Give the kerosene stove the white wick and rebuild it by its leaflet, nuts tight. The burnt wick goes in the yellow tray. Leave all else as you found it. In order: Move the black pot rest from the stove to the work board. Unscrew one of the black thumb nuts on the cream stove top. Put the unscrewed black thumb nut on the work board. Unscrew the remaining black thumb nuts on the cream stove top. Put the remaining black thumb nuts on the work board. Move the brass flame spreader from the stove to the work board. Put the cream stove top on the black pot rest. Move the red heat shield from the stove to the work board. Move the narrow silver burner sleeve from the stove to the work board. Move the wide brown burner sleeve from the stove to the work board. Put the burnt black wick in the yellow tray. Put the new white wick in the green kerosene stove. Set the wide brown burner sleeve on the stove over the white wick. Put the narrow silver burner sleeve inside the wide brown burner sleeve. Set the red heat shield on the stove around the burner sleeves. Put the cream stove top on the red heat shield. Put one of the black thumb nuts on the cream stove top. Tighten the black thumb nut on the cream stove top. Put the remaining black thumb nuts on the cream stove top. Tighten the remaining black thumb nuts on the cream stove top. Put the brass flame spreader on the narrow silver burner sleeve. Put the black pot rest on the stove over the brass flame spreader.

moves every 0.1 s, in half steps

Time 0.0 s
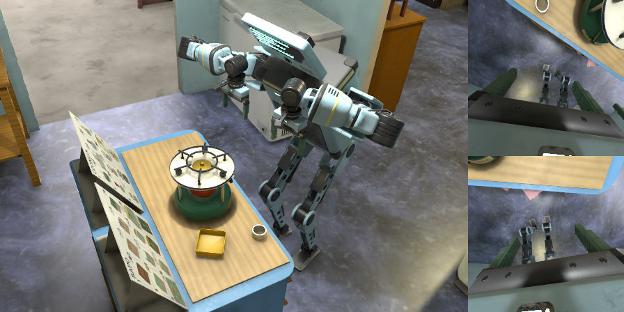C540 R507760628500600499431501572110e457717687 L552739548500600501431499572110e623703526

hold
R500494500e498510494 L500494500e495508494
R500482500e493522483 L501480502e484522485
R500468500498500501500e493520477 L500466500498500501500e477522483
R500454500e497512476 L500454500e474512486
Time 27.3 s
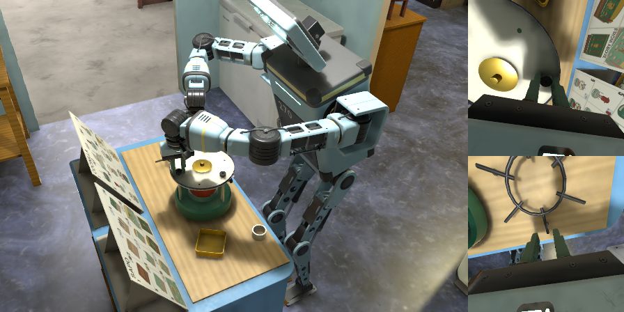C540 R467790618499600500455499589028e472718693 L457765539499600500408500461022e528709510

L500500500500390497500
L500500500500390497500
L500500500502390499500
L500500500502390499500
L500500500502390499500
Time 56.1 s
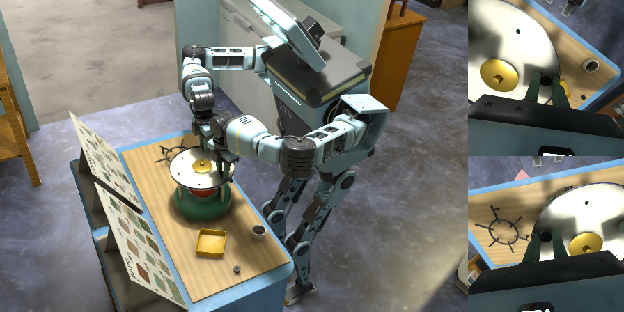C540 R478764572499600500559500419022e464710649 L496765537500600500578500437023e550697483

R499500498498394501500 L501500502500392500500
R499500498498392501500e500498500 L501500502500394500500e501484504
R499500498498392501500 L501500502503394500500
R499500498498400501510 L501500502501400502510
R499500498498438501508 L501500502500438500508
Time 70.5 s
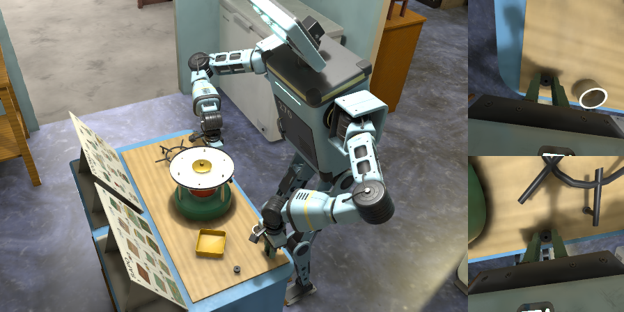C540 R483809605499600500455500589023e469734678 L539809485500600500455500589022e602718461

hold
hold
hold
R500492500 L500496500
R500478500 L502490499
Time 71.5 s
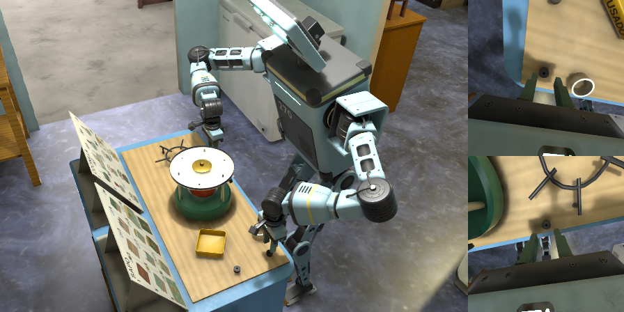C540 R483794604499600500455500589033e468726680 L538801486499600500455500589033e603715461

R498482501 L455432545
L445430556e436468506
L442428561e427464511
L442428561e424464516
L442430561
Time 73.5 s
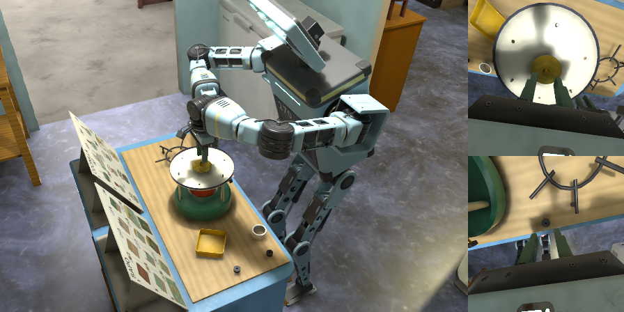C540 R483790605499600500455500589033e468725680 L478756549500600500455500589033e536695500

hold
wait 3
R499500498 L499500498
hold
hold
hold
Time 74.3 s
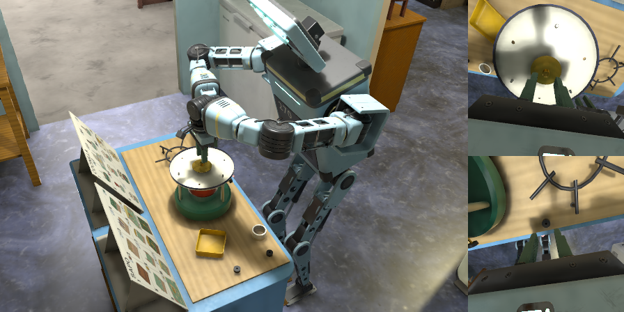C540 R483790604499600500455500589033e468724680 L477756549500600500455500589033e536695500

L500508500502498499500
L499518498
L499530498
L499536498
L500530500
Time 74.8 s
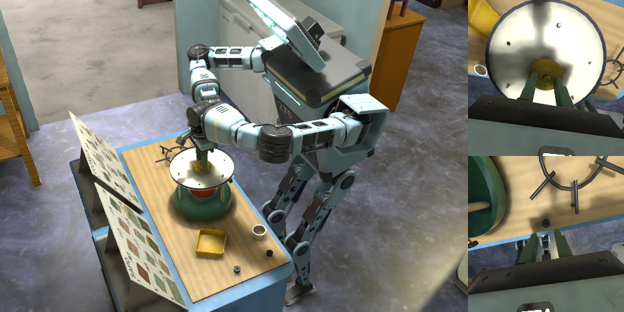C540 R483790604499600500455500589033e468725680 L477763549500600500454500589033e535699500

L500516500
L500506500
hold
hold
L500500500500500500467
hold
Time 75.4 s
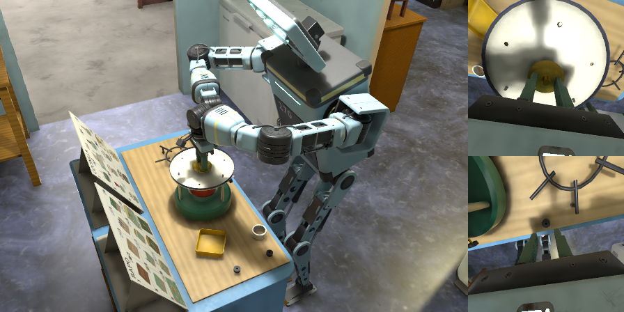C540 R483790604499600500455500589033e468724680 L477764549500600500454500589028e535700500

hold
hold
hold
R499494498 L500496500
R499484496500500500540 L500490500
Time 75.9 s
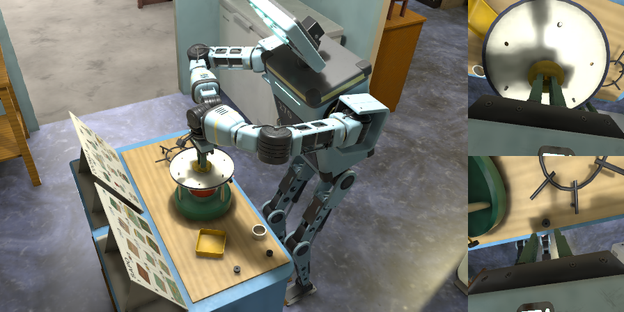C540 R483790604499600500455500589033e468724680 L477764549500600500454500589014e535700500

R496460490500500500540 L500480500
R495436486500500500540 L500472500
R493416483500500500540 L500464500
R492406478502500499537 L502462499
R488410471e492450470 L505462493
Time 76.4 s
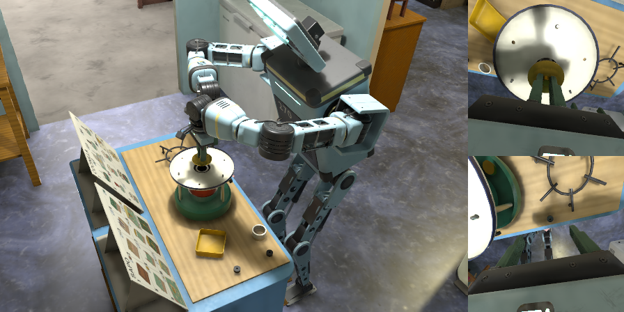C540 R481769599499600500455500589097e466716676 L477755549500600500454500589014e536696500

R484422461 L510466484
R475444442 L524476463
R468468421500498500500 L539490439
R463484410 L552498420e560492432
R462494405 L558504409
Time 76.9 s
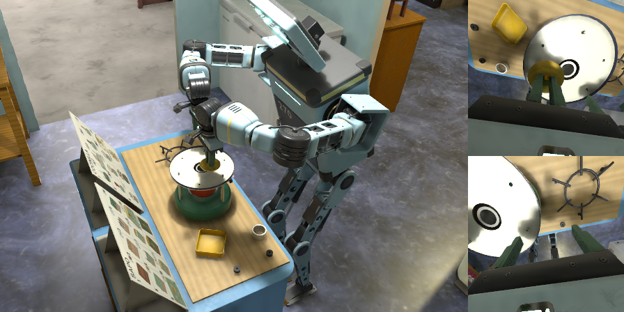C540 R473758580500600500454500589098e464709659 L487752534500600501454499589014e545693489

R465502414 L561506409
R471508427 L560508410
R480516453 L557522416
R489518475 L552538423e573516452
R495512491 L546558431
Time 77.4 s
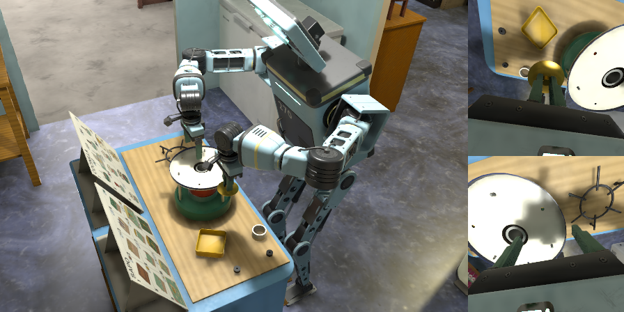C540 R467760566500600500454500589098e465710643 L503758511500600501454499589014e566696472

L541574440
L538586446
L535588446
L536588444
L538588446
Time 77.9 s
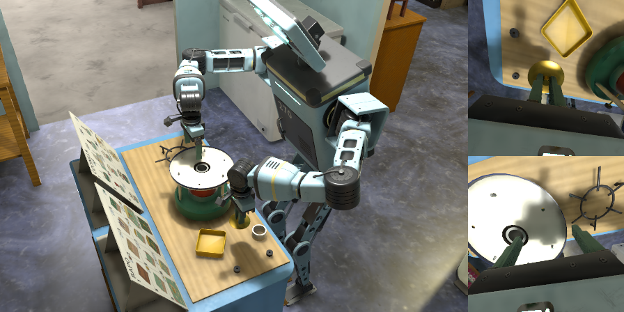C540 R467761566499600500454500589098e465711643 L513782496500600501454499589014e579708465

L534586451e533532489
L530582455e526526493
L520566469
L512546484
L505522493
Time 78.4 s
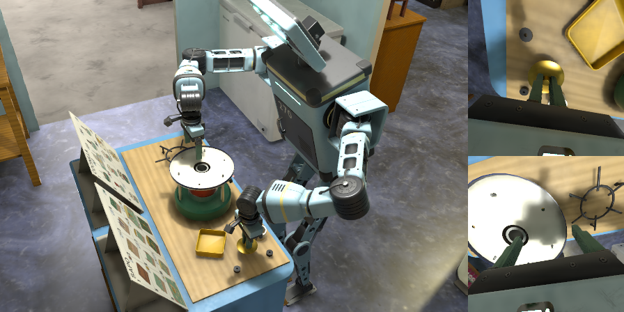C540 R467761566499600500454500589098e465710643 L519800487500600501454499589014e586716463

L502506499
L498498501500502500500
hold
hold
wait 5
R500508500 L500504500
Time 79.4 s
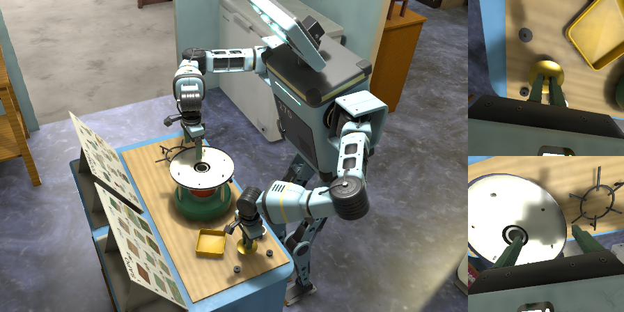C540 R467761566499600500454500589098e465711643 L519800487500600501455499589014e585716463

R500516500 L500510500
R501528502 L501520502
R501534502e500510503 L500522500
R500528500 L500518500
R500514500 L500510500498500501500
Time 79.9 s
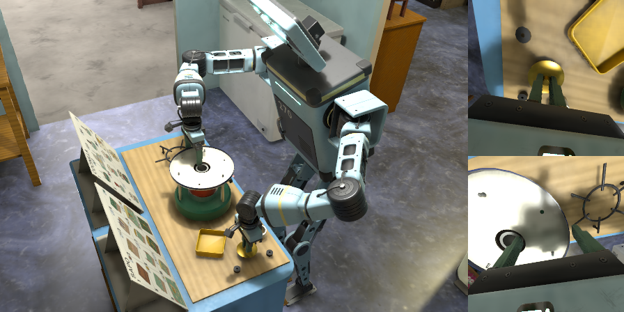C540 R467767566499600500454500589098e465713644 L519805487500600501455499589014e584718463

hold
R500502500
hold
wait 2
R500500500501500502484 L500502500500500500518
hold
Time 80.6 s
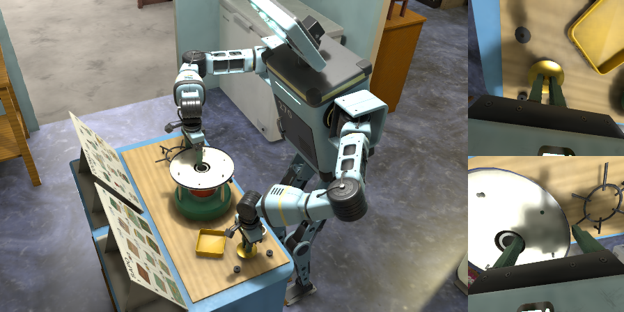C540 R468768566500600500454500589098e465713644 L519805487500600500455500589014e584718463

hold
hold
hold
R500496500 L500496500
R500490500 L500488500
R500480500 L499470498
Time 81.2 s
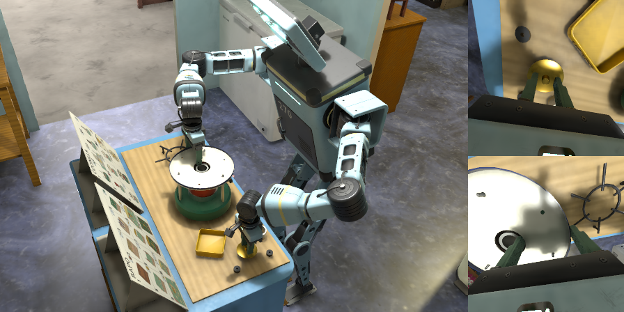C540 R468767566499600501454499589090e465713643 L519804487500600500455500589032e585718463

R499472498 L498456501500498500483
R500466500 L493446514500496500500
R500462500 L485438529500492500500
R498458501496500498500 L473432548500484500500e465468509
R497460505496500498490 L463430564500480500500
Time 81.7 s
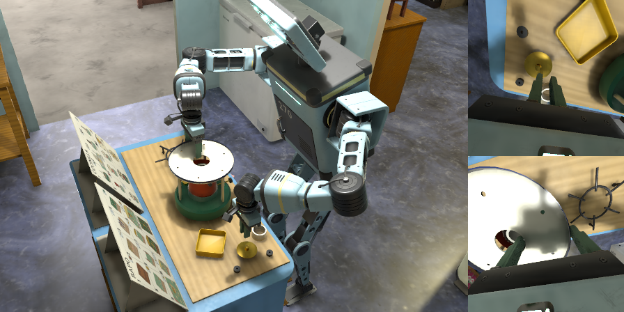C540 R467758566499600500454499589090e465709643 L516789493499600500449500586015e583711463

R489470523 L460430572500478500500
R477480544 L460428572502478499500
R466494570e496496568 L460428575502476499500
R459504587e497500585 L458430577500476500500
R454510596e503506591 L458432577500478500500
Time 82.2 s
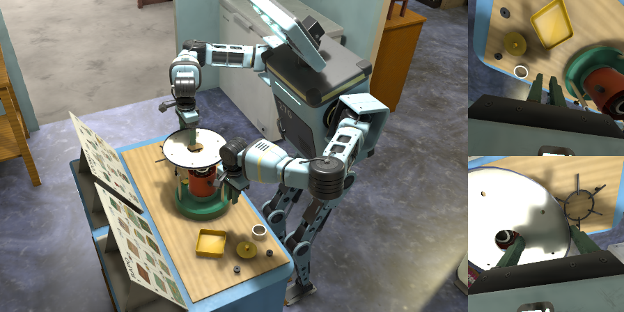C540 R460754581499600500454500589090e464707658 L504769513500600500431500573015e567702470

R454512599e508510591 L458440577500478500500
R453508598500502500500e513508587 L455452582500476500500
R454512596e516510582 L453474586500478500500
R456520589e519512576 L455496582500480500500
R459530581e521514567 L460510572501482502500
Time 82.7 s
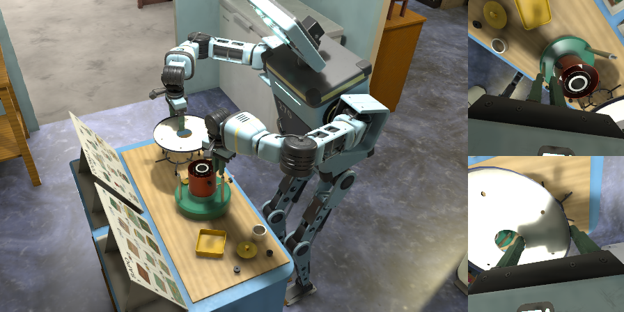C540 R448758605499600500455499589090e468710682 L493759533500600500419500558015e548696485

R469554565e519524552 L474522549501488502500
R477574550e516530539 L487526525500494500500
R482590537e512534526 L497518508
R485596532e510534518
R488594526e509532513
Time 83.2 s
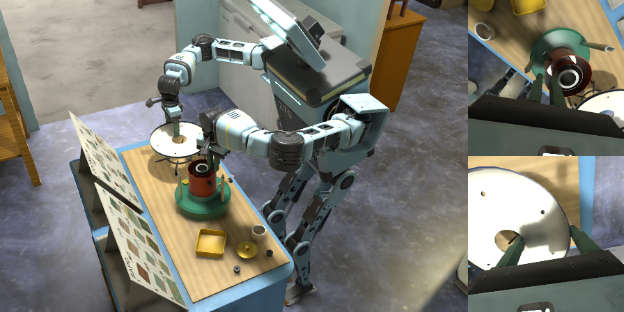C540 R440780621499600501455499589090e472718691 L488763543500600500414500551015e542698490

R490588525e507532508
R495562515e504524505
R498536507e501514502
R498516501e500506500
R500502500
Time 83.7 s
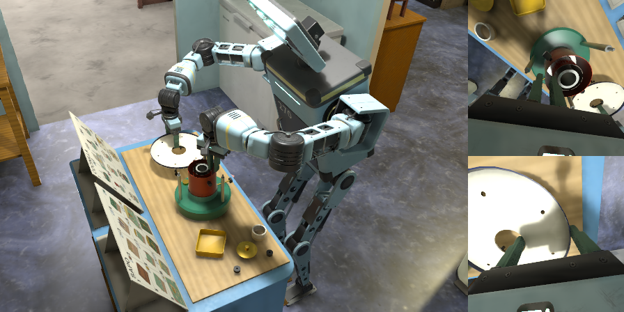C540 R439796625499600501455499589090e473724692 L488763543500600500414500552015e542698490

L500500500
hold
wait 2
R500504497 L500508500
R500510497497500497500 L500520500
R502518499 L500534500
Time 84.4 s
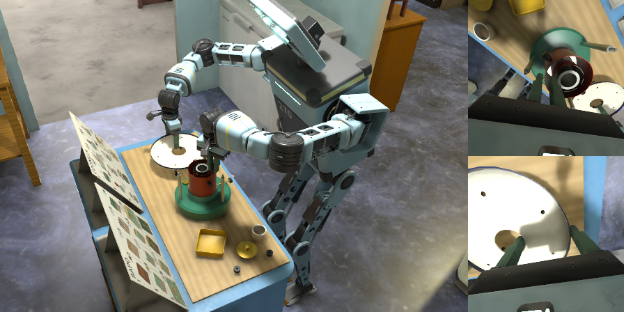C540 R439797624499600500455499589090e473724692 L488766543500600500414500552015e542699490

R502520499 L500538500
R502516499 L500530500
R502508499 L502522499e500504500
L502522499
L502522499500500497500
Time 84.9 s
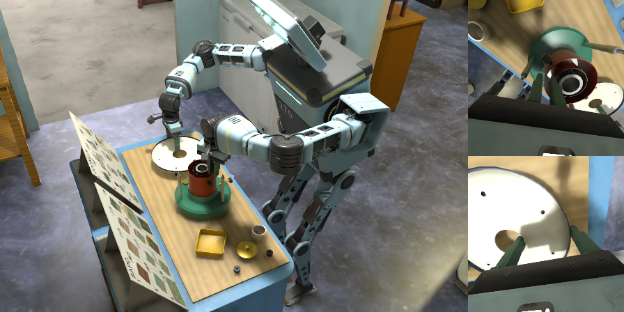C540 R439801624500600500455500589090e473726691 L488769543498600500414499552015e542701490

hold
hold
L502510499
L502500499
L503498497
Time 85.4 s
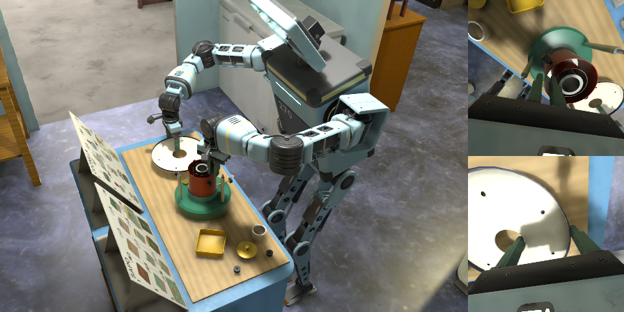C540 R439801624500600500455500589090e473726691 L488769543499600500414499552015e542701490

L505498496
L505506496
L502514499
L500514503
L498510501
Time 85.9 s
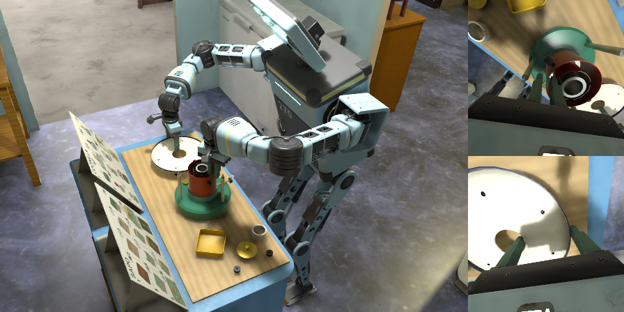C540 R439801624500600500455500589090e473726691 L489771542500600500414500552015e542702490

hold
L500502500
hold
R500500500
hold
R500498500
R500500500500500500510 L500500500500500500485
R500500500500500500508
